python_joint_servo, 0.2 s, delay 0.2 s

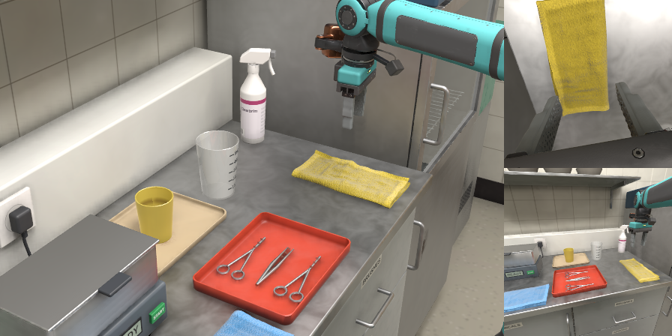R joints 19 -14 106 0 88 -23, 488 -148 170, 1 0 -100, -7 100 0, 60. Camera -27 1155 829, 44 -75 -49, -86 -51 1
arm.servo_j([0.336, -0.246, 1.849, 0.002, 1.530, -0.403])
arm.gripper.move(0.060)

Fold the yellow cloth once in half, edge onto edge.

arm.servo_j([0.306, -0.308, 1.821, 0.003, 1.626, -0.373])
